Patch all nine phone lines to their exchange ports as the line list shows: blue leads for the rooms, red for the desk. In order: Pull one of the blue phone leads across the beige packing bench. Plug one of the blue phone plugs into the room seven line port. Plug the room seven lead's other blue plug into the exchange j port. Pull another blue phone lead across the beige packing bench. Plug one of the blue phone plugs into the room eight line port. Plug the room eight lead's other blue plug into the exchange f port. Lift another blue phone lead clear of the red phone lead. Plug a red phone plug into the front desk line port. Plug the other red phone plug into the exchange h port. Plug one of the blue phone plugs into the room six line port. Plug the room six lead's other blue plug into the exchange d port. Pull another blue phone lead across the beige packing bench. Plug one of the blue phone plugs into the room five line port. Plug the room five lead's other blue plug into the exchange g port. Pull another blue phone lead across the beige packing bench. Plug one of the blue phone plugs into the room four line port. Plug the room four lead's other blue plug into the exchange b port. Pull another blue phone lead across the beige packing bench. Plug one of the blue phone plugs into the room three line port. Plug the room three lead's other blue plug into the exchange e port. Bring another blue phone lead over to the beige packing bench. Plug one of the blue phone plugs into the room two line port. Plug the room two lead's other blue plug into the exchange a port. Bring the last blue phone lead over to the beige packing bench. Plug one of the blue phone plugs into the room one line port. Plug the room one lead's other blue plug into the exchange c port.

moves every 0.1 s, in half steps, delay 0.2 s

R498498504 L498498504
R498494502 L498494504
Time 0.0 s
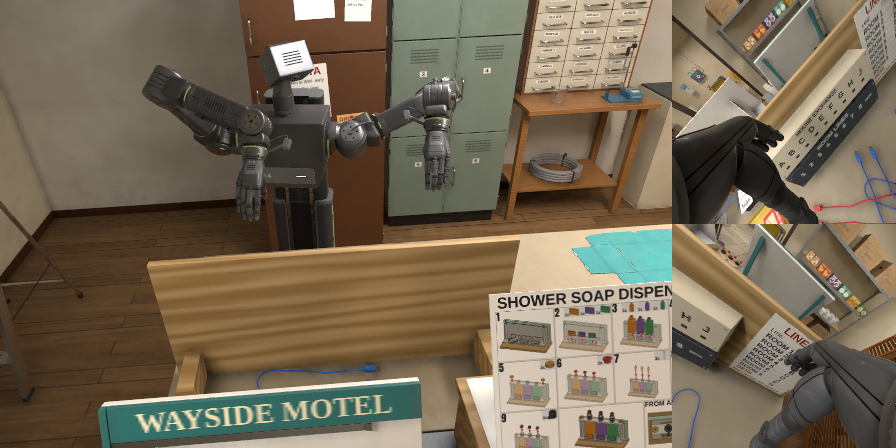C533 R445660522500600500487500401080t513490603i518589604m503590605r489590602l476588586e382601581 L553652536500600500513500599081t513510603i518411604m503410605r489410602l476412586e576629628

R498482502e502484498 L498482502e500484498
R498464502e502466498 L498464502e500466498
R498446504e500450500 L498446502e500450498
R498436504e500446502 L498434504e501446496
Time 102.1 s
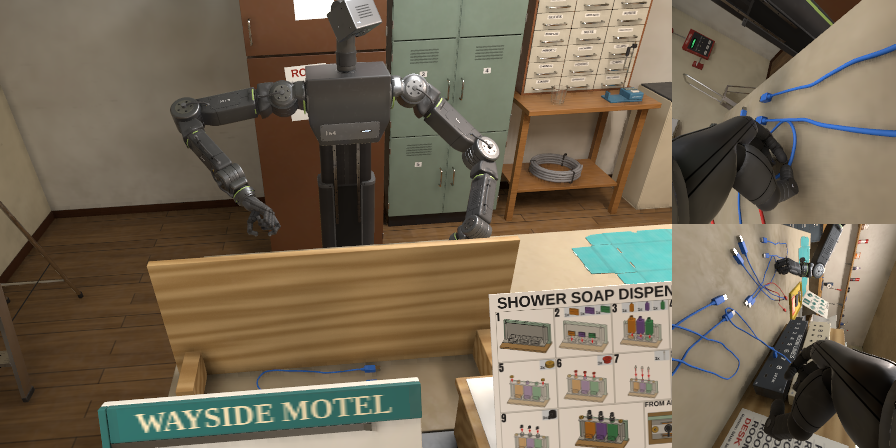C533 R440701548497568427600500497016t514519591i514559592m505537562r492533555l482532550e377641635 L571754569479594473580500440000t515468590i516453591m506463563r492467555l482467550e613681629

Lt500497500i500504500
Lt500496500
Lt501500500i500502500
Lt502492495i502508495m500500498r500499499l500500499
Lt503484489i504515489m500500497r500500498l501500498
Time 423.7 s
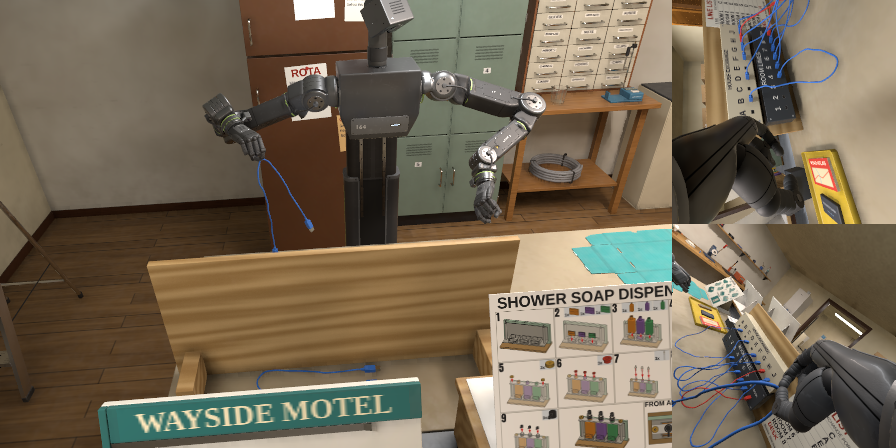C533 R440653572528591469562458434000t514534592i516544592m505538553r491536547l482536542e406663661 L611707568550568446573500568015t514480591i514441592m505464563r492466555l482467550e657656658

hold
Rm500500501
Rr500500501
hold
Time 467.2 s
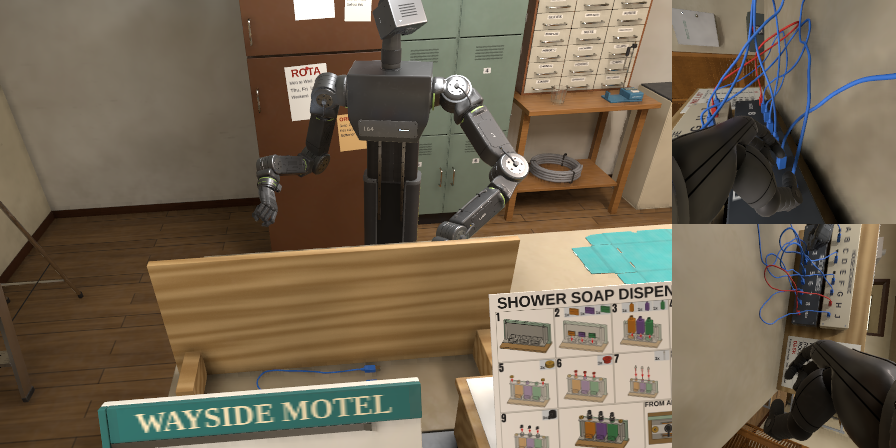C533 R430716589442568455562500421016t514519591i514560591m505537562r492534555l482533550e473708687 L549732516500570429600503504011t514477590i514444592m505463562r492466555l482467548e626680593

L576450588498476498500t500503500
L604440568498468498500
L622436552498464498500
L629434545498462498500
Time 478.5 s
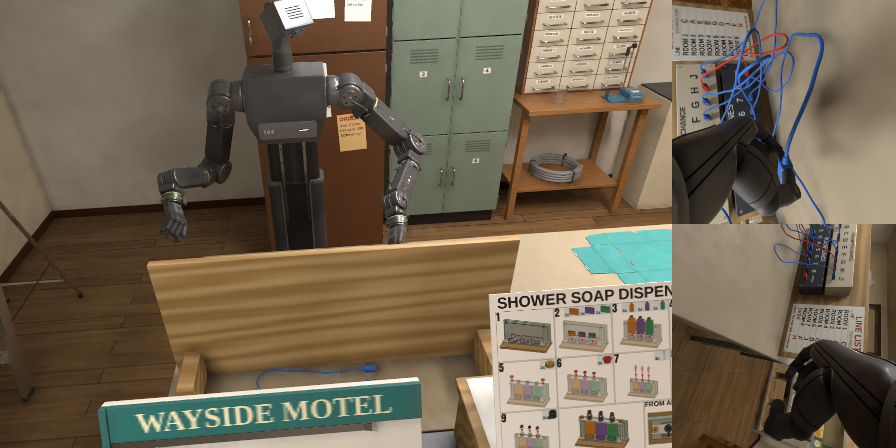C533 R363716569455568442579500439016t514519591i514560591m505537562r492534555l482533550e380708675 L545738559550568446574500568005t515474590i515451592m506462552r491464547l482465543e564686664

L480426469500558500500
L480390479500544500500
L479366477502532500500t502486493
L469362462502528502500e520402452
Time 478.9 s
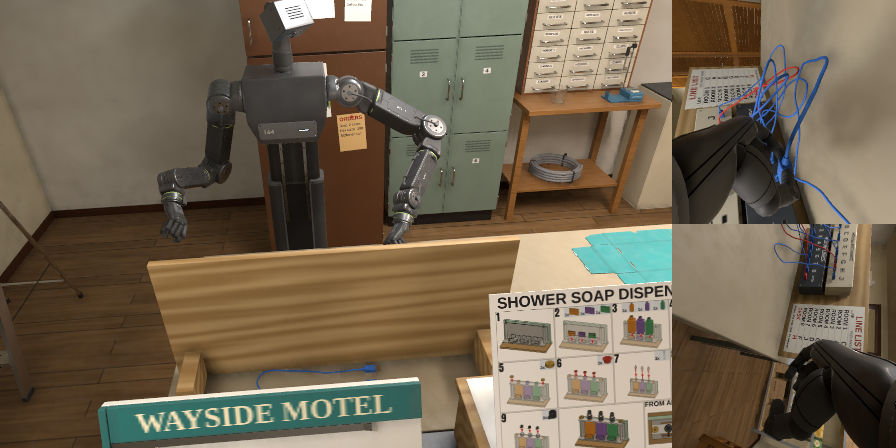C533 R363716569455568442579500439016t514519591i514560591m505537562r492534555l482533550e381708675 L539727552529567432592499538004t514473590i516451592m506462552r491464547l482465543e576664650

L462370435502528502500
L455382412502530502500i502513492
L454406389500532502500t503481489i504518487
L458440374500530502500t504479488i504519486
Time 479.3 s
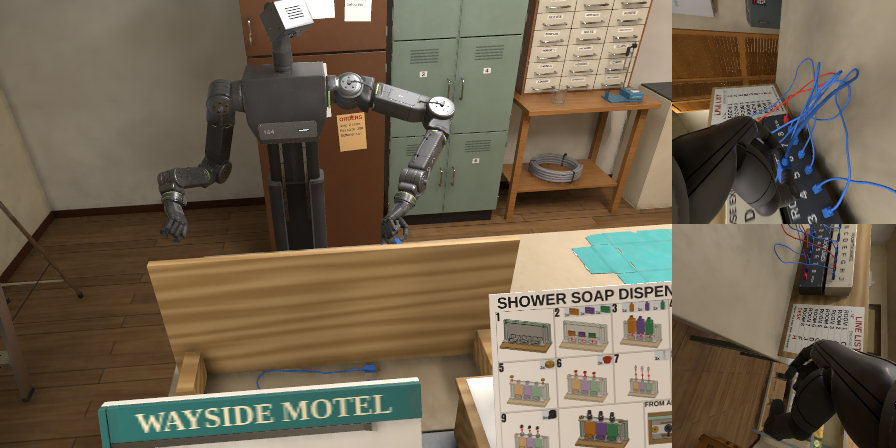C533 R363716569455568442579500439016t514519591i514560591m505537562r492534555l482533550e381708675 L534705542517568429597499523004t514473590i516451592m506462552r491464547l482465543e578651641

L466478371500524502500t504478487i504521485
L477508380500516500500
L489528398498508500500t504477486
L496534417498504500500
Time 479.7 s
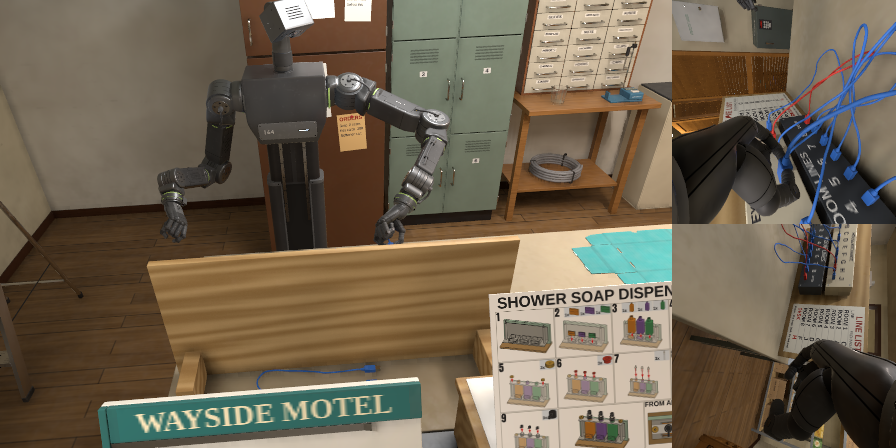C533 R363716569455568442579500439016t514519591i514560591m505537562r492534555l482533550e381708675 L528699519505569427600500507004t514473591i515451592m506462552r491464547l482465543e567657622

L500532437
L501524458
L501516476
hold
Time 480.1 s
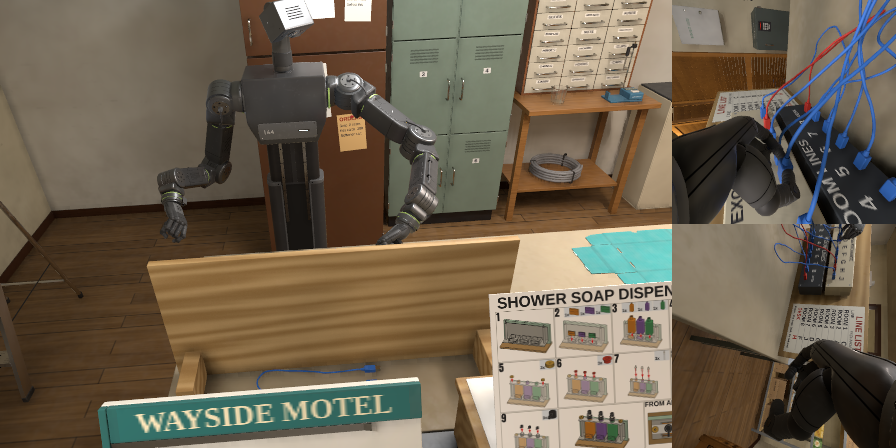C533 R363716569455568442579500439016t514519591i514560591m505537562r492534555l482533550e381708675 L527704507503568427600501505004t514473591i515451592m506462552r491464547l482465543e555662611

L502502498t503481489i504518488
Lt502486492i503514491m500500499r500499499
Lt501488494i502511493
L500500502r500499500
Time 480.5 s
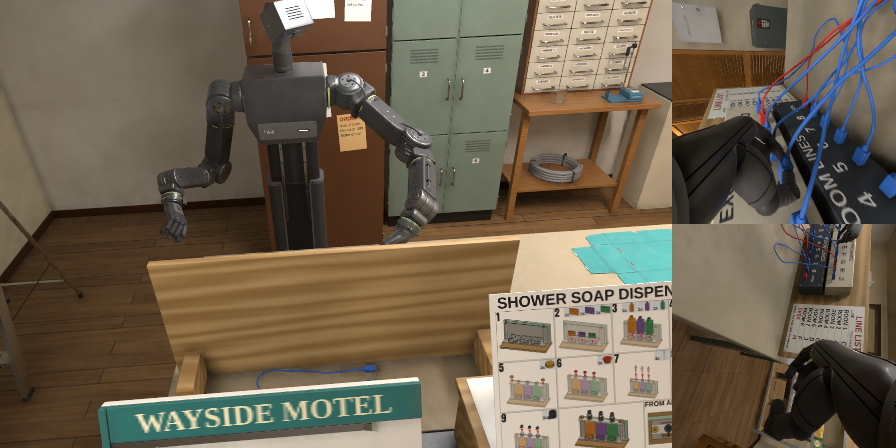C533 R363716569455568442579500439016t514519591i514560591m505537562r492534555l482533550e381708675 L527705505504568427600500505004t514474591i515451592m506462552r491464547l482465542e554663609

Lm500500501
hold
hold
hold
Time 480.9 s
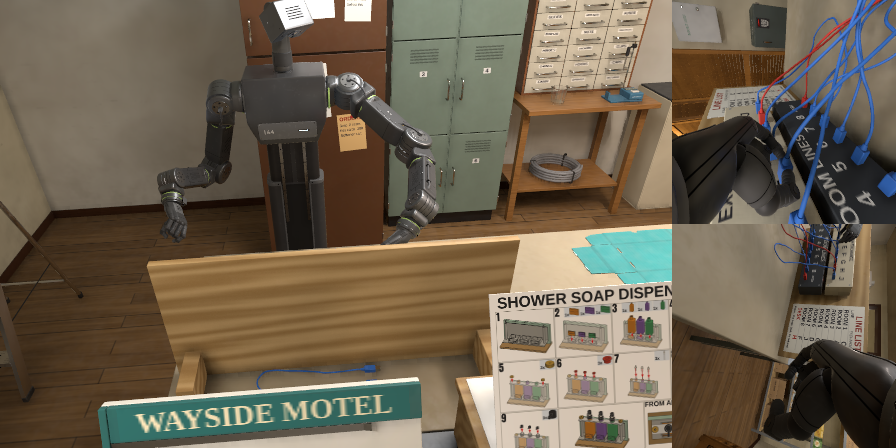C533 R363716569455568442579500439016t514519591i514560591m505537562r492534555l482533550e380708675 L527705505504568427600500506005t514474591i515451592m506462552r491463547l482465542e554663609

hold
hold
hold
hold
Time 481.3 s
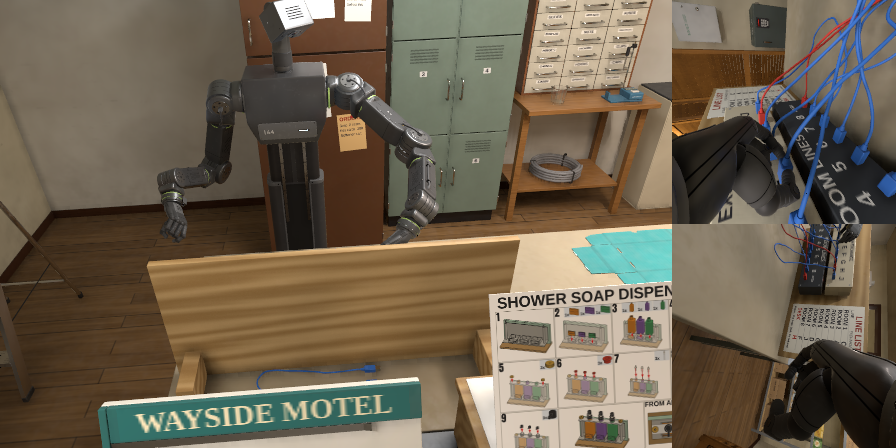C533 R363716569455568442579500439016t514519591i514560591m505537562r492534555l482533550e380708675 L527705505504568427600500506005t514474591i515451592m506462553r491463547l482465542e554663609

hold
hold
hold
hold
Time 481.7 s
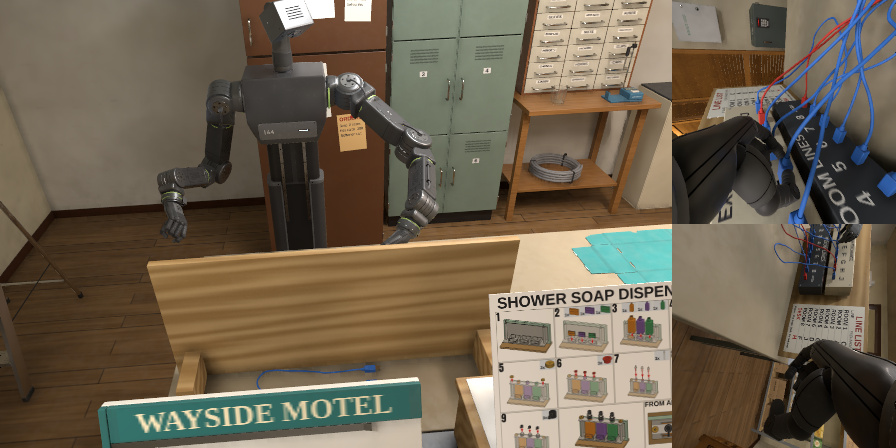C533 R363716569455568442579500439016t514519591i514560591m505537562r492534555l482533550e380708675 L527705505504568427600500506005t514474591i515451593m506462553r491463547l482465542e554663609

hold
hold
hold
hold
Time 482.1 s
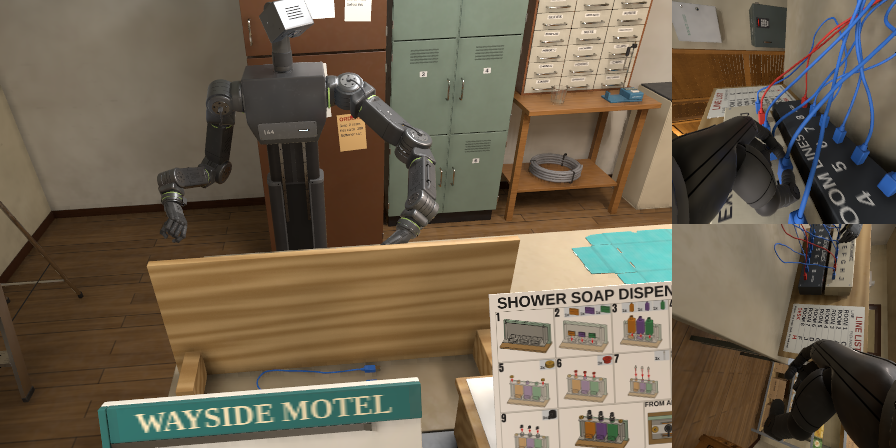C533 R363716569455568442579500439016t514519591i514560591m505537562r492534555l482533550e380708675 L527705505504568427600500506005t514474591i515451593m506462553r491463547l482465542e554663609

hold
hold
hold
hold
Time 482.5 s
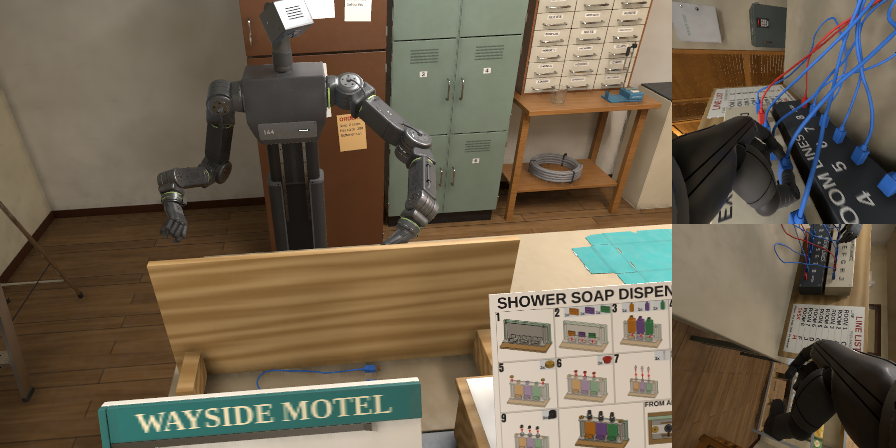C533 R363716569455568442579500439016t514519591i514560591m505537562r492534555l482533550e380708675 L527705505504568427600500506005t514474591i515451593m506462553r491463547l482465542e554663609

L498496502502500500500
L498496500503500504500
L496494499507500507500
L496494498509500507500
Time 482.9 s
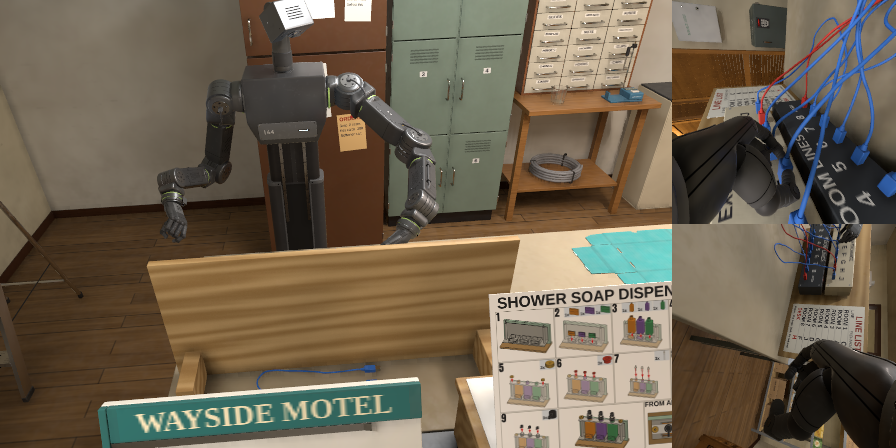C533 R363716569455568442579500439016t514519591i514560591m505537562r492534555l482533550e380708675 L527705505504569427600501506005t514474591i515451593m506462553r491463547l482465542e553663609

L496494498507500507500t502488495
L498498498
L501498496
L501498496
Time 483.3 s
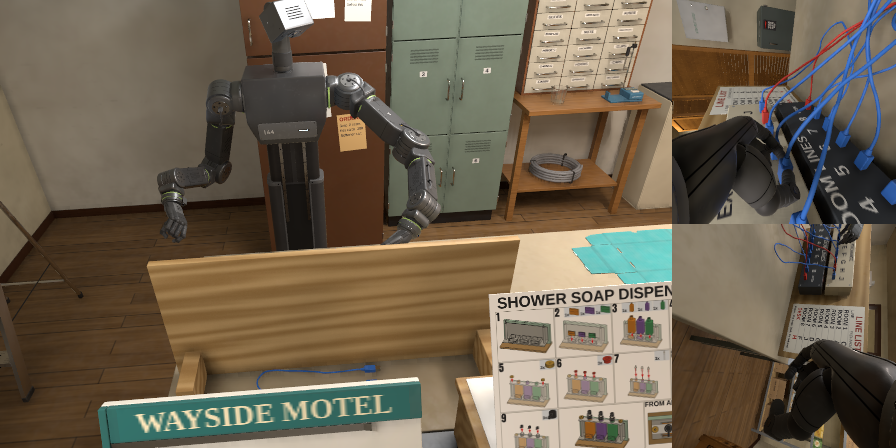C533 R363716569455568442579500439016t514519591i514560591m505537562r492534555l482533550e380708675 L527705504501572430600505506005t514474591i515451593m506462553r491463547l482465542e551662607

L501498494
L501498494
L499498494
L501498492
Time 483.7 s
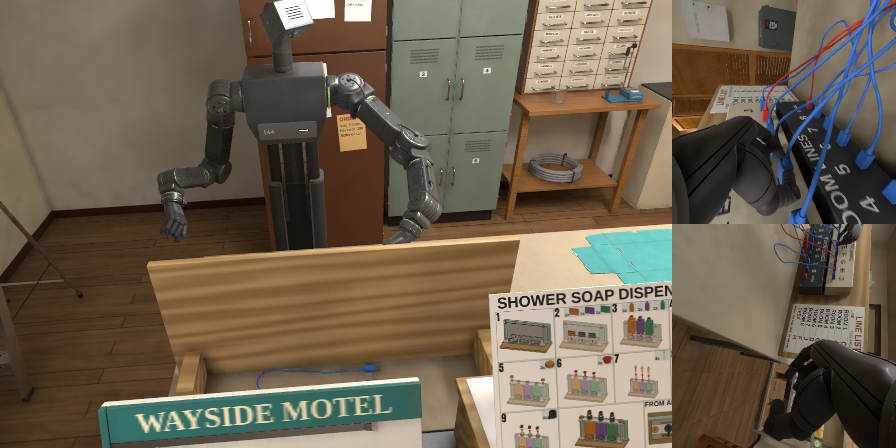C533 R363716569455568442579500439016t514519591i514560591m505537562r492534555l482533550e381708675 L527705503500572431600505506005t515474591i515451592m506462553r491463547l482465542e549662606

L501498492t502486493i503513491
L501498490t502484492i503515490
Lt502482490i504517488
L501500492t502480489i504519487
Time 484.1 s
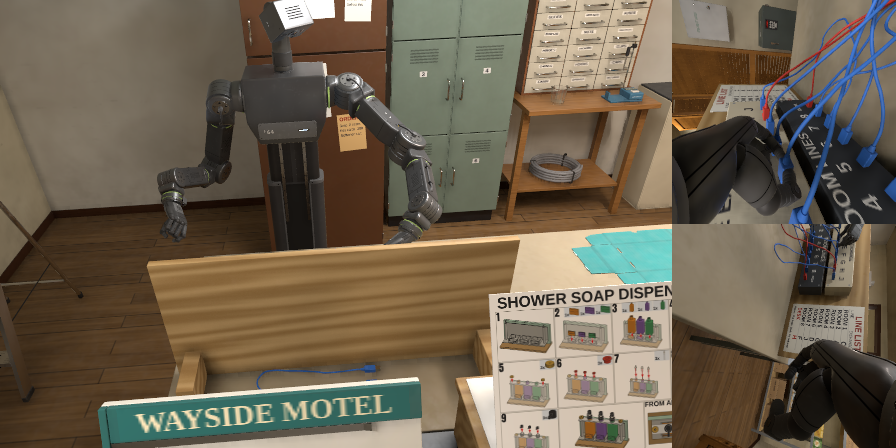C533 R363716569455568442579500439016t514519591i514560591m505537562r492534555l482533550e381708675 L527705502500572430600505505005t515474591i515451592m506462553r491463547l482465542e548662604

Lt503478487i505520485
Lt503477486i505521484
L500500502t502477486
hold
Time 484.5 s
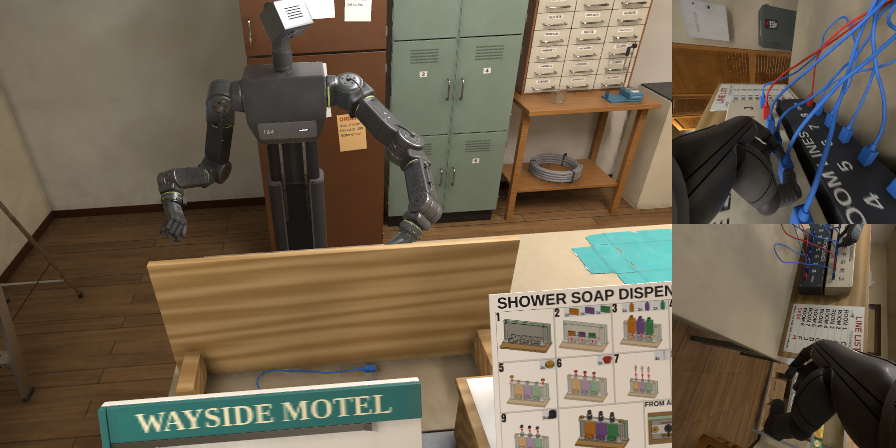C533 R363716569455568442579500439016t514519591i514560591m505537562r492534555l482533550e380708675 L527705501500572431600505505005t516474591i515451592m506462553r491463547l482465542e547661603

hold
hold
hold
hold
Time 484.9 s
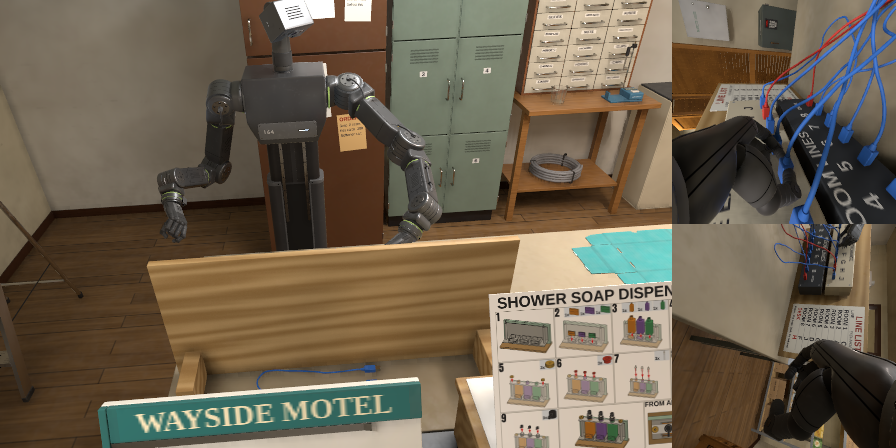C533 R363716569455568442579500439016t514519591i514560591m505537562r492534555l482533550e380708675 L527705501501572430600505506005t515474591i515451592m506462553r491463547l482465542e547662604

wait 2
Lt501486493i503513492
Lt500499500i500502500
L502498502t500501500i500499500
Lt500502500i500498500
Lt500502500i500497500
Lt500503500i500497500
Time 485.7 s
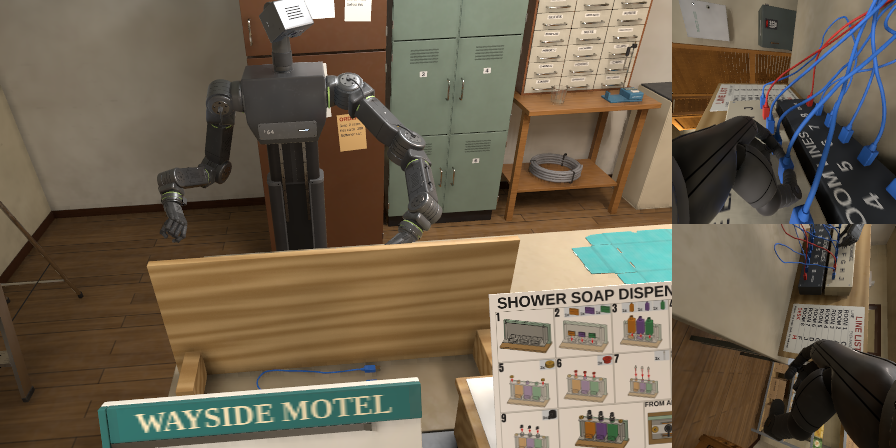C533 R363716569455568442579500439016t514519591i514560591m505537562r492534555l482533550e381708675 L527705501501572430600505506007t515475591i515449593m506462553r491463547l482465542e548662604

Lt500504500
hold
L501500506
L500502514t500504500
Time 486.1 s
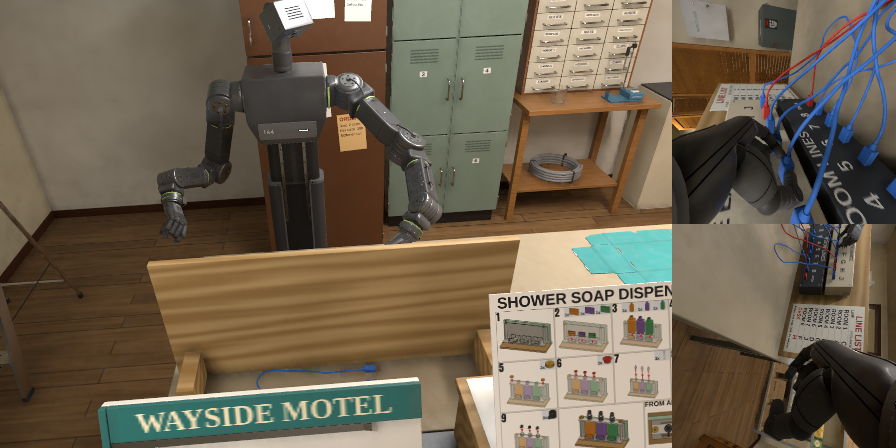C533 R363716569455568442579500439016t514519591i514560591m505537562r492534555l482533550e380708675 L527705501501572430600505506010t516477590i515447593m506462553r491463547l482465542e548662604

L501502522t499504501
L502502531
L500502528t499500500i499499499m500500501r500501501l500500501
L497502520t500497499i500499499m500501504
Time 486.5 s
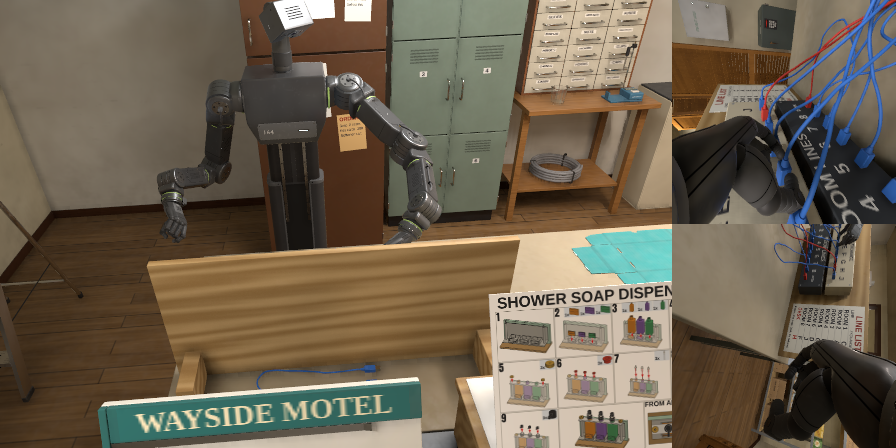C533 R363716569455568442579500439016t514519591i514560591m505537562r492534555l482533550e380708675 L527705504501572430600505506014t515480591i515446593m506462553r491463547l482465542e551662607

Lt500495499m500500505r500503503l501502504
L498498504m500500505r500502505l500501503
Lt500496500i501505500m500501507r500502507l501502506
Lt500496500i500505500r500500506
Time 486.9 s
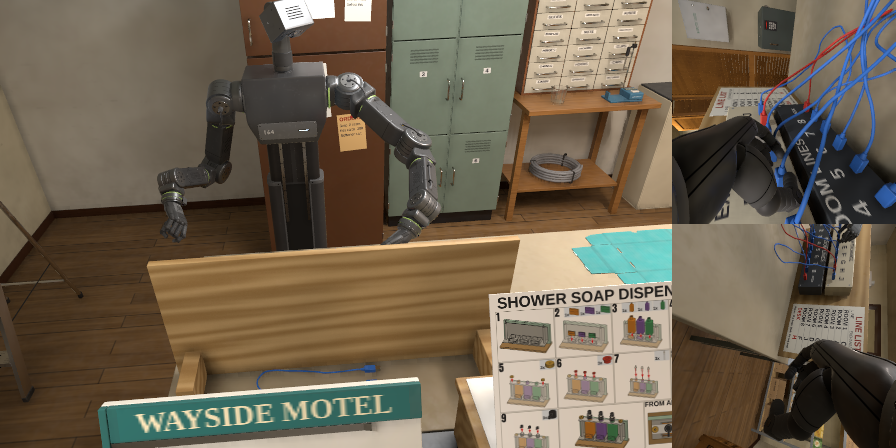C533 R363716569455568442579500439016t514519591i514560591m505537562r492534555l482533550e380708675 L527706506501572431600505506010t515476590i515446592m506462557r491466550l482466545e553663609

Li500505500
Li500504500
Lt500498500
Lt500498500
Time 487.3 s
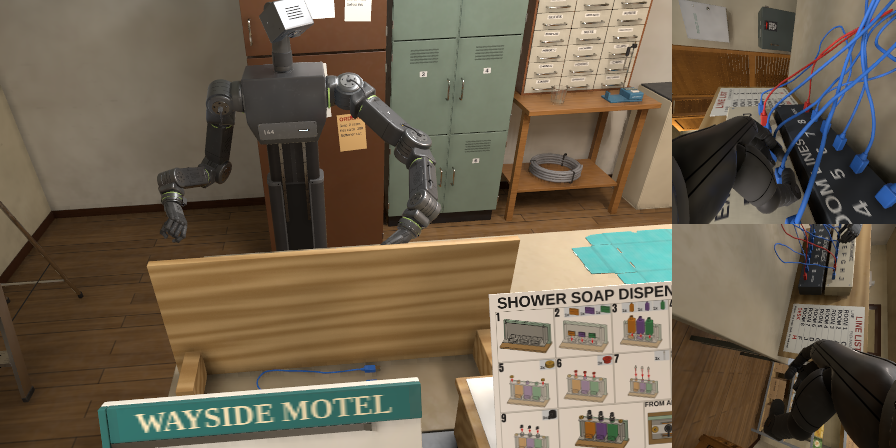C533 R363716569455568442579500439016t514519591i514560591m505537562r492534555l482533550e380708675 L527706506501572431600505506003t515473590i515451592m506464563r491466556l482467550e553663609

Lt500497500
Lt500500499i501502499
L500498500t500496498i501506497m500500498r500500498l500500499
L499498494t500501500i500501500m500499500r501500500l500500501
L500498488t500497499i500503499m500500499r500500499l500500499
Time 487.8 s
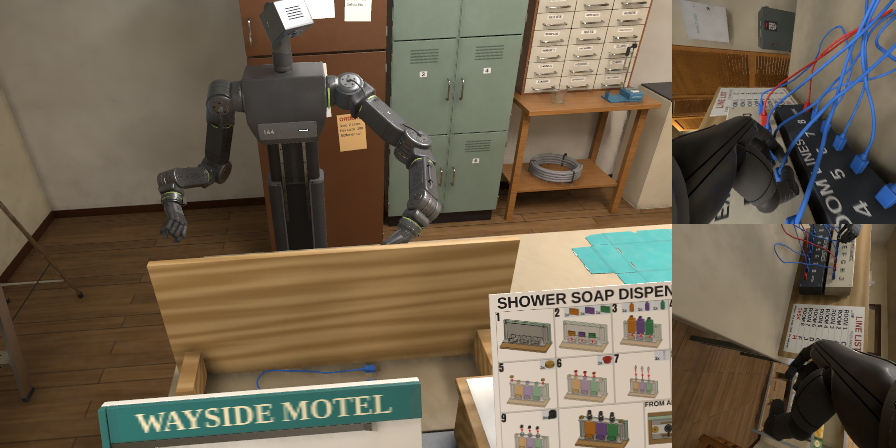C533 R363716569455568442579500439016t514519591i514560591m505537562r492534555l482533550e380708675 L527706506501572431600505506000t515470590i516453592m506464563r491466556l482467550e553663609

L500498482t499499501i499497501m500500501r500500501l500500501
L501498480t499498501
L499498480t499498502i499497501
L500498482t499500501
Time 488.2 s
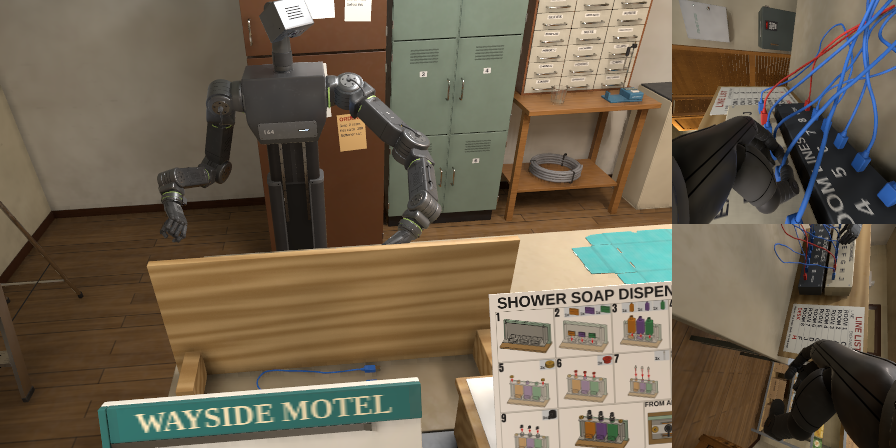C533 R363716569455568442579500439016t514519591i514560591m505537562r492534555l482533550e381708675 L527706504500572431600505505000t515469590i516454591m506464562r492466555l482467550e550663606

L500498482t499499500i500502500m500500499r500500499l500500499
Lt499496498i501506498m500500497r500500497l501500498
Lt500494497i502508497
Lt499492496i501507497m500500497l501500498
